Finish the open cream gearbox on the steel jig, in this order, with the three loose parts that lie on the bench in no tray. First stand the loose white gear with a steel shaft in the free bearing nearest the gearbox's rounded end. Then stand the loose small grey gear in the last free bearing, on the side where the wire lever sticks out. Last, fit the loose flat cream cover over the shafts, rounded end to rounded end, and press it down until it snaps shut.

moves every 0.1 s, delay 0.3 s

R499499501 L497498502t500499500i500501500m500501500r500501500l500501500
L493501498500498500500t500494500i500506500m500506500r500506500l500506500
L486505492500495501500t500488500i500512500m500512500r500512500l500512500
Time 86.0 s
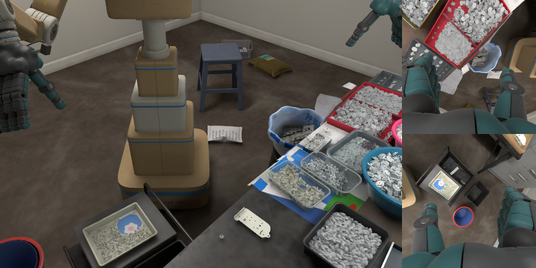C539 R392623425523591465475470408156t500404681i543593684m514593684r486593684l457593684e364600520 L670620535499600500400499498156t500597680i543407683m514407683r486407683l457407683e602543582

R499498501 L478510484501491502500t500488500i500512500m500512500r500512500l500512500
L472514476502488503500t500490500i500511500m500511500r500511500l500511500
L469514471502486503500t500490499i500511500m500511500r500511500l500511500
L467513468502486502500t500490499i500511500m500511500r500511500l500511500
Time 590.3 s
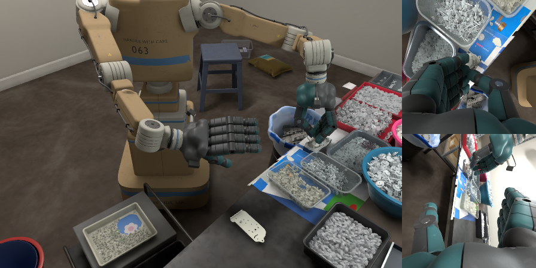C539 R531660425594531512533411469156t500404681i543593684m514593684r486593684l457593684e430632492 L600666458515597482404519522000t500509678i543490682m514490682r486490682l457490682e597624549

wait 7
L500499502
hold
hold
L499498501
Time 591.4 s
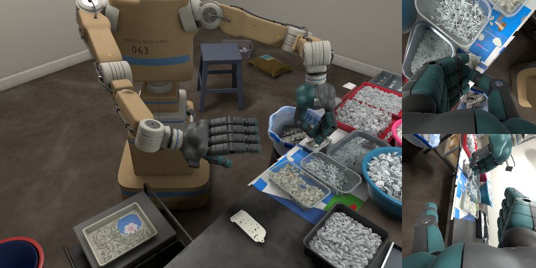C539 R531660425594531512533411469156t500404681i543593684m514593684r486593684l457593684e430632492 L600667458515597482404519522000t500509678i543490682m514490682r486490682l457490682e597625550

hold
hold
L500498502
hold
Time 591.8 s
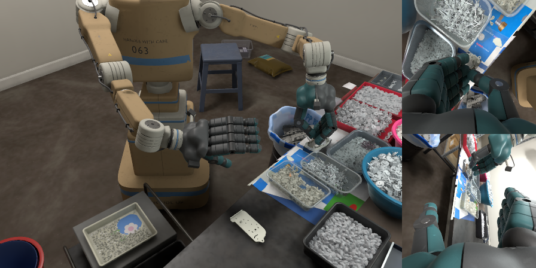C539 R531660425594531512533411469156t500404681i543593684m514593684r486593684l457593684e430632492 L600667458515597482404519522000t500509678i543490682m514490682r486490682l457490682e597625550

hold
hold
hold
hold
hold
L499498502
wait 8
L499498501
hold
hold
L499499502
hold
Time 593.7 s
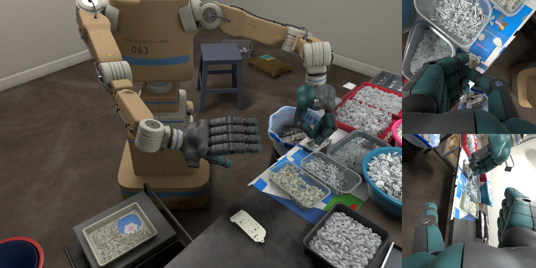C539 R531660425594531512533411469156t500404681i543593684m514593684r486593684l457593684e430632492 L600668458515597482404519522000t500509678i543490682m514490682r486490682l457490682e597625549

hold
L500498502
hold
hold
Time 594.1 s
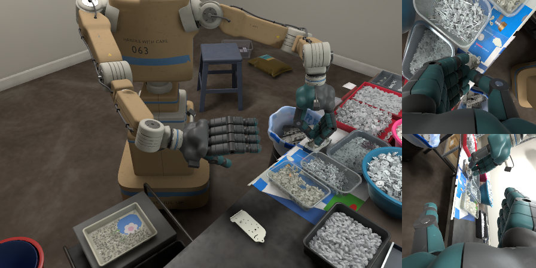C539 R531660425594531512533411469156t500404681i543593684m514593684r486593684l457593684e430632492 L600668458515597482404519522000t500509678i543490682m514490682r486490682l457490682e597625549

hold
hold
hold
hold
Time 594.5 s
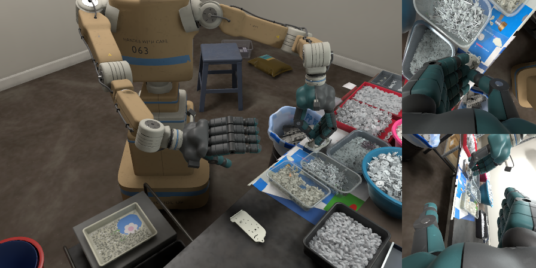C539 R531660425594531512533411469156t500404681i543593684m514593684r486593684l457593684e430632492 L600668458515597482404519522000t500509678i543490682m514490682r486490682l457490682e597625550

hold
L500497501
hold
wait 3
L499498502
